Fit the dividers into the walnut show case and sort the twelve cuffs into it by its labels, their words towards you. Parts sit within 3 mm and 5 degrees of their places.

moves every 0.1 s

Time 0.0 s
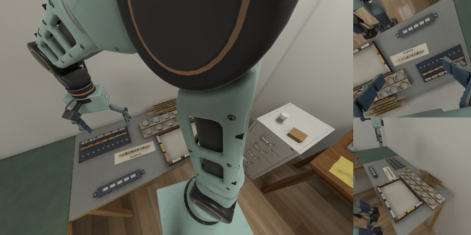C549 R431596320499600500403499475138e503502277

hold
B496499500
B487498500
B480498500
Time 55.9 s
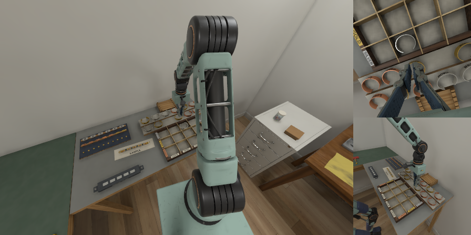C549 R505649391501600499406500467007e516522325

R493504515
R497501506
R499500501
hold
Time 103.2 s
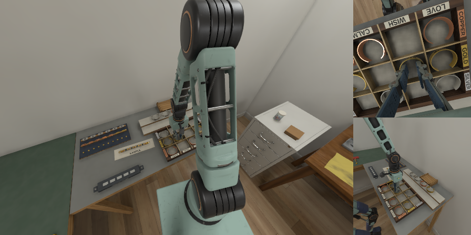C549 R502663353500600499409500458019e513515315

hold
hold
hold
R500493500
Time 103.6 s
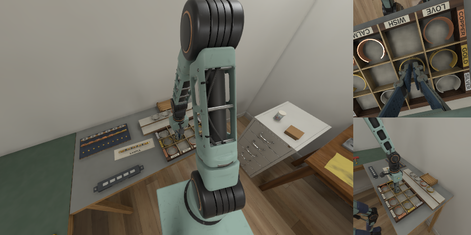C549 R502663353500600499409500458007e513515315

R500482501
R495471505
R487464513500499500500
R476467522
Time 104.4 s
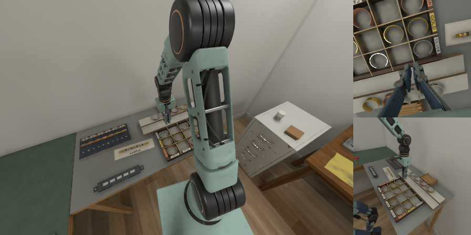C549 R482645372501600499410500457007e508514313

R460501539
R462501537
R464501535501499500500
R470502529
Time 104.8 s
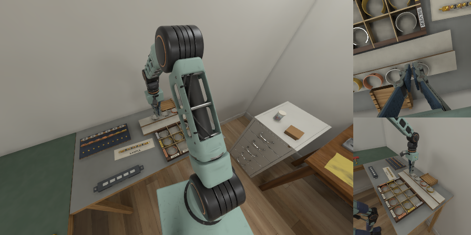C549 R465645388501600499410501456007e500525324

R479504520501500501500
R488504512
R495502506
hold
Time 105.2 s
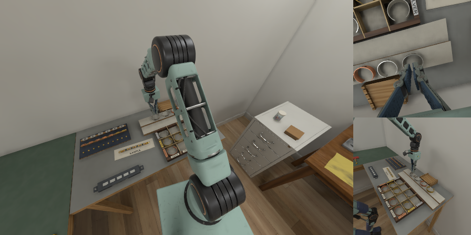C549 R461647393500600499410500456007e496530328

hold
hold
hold
R500508499
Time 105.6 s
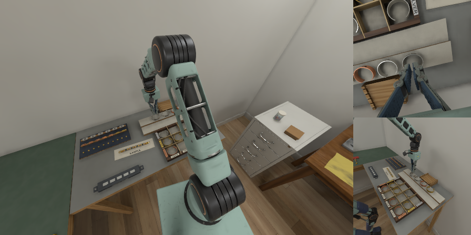C549 R461647393500600500410500456007e497530328

R499515498
R499519498
R500516499e500506506
R501513499e501505505
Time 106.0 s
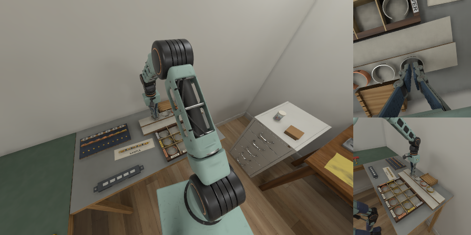C549 R461654392500600500410500457007e496533330

R500509500500501500529e500504503
R499505500
hold
hold
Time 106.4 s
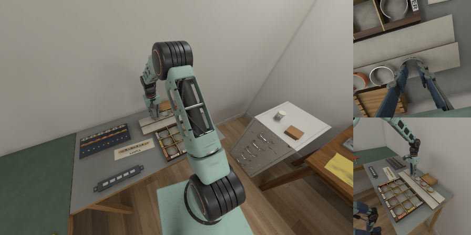C549 R461656392500600500410500457034e496534331

hold
R500499500500499500497
hold
R500500500
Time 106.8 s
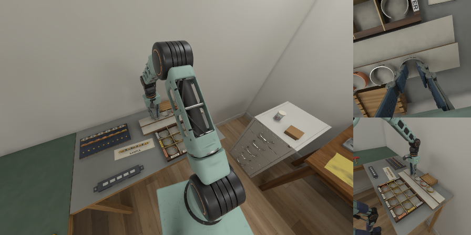C549 R461656392500600500410500456032e496534331

hold
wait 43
R501491499
R504482497
R516482489
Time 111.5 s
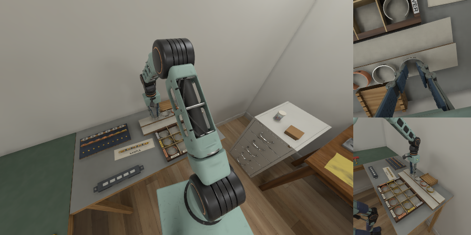C549 R461652392500600500410500456032e497532329

R528489480
R536496475
R538501473
R539505473
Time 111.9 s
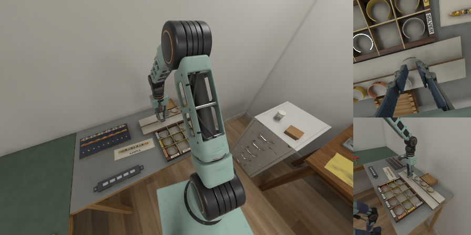C549 R476650381500600500410500456032e505522322

R538505473
R536506474
R531507478
R522509485
